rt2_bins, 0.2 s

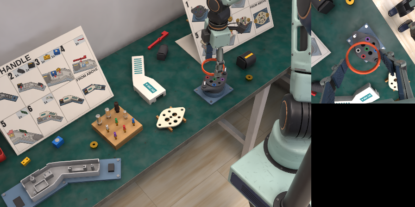R 482 -151 136, 1 0 -100, -92 39 -1, 83. Base. Camera -213 609 1116, 53 -37 -76, -62 -79 -4

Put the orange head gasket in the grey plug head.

0 117 128 111 128 128 128 109 128 128 128
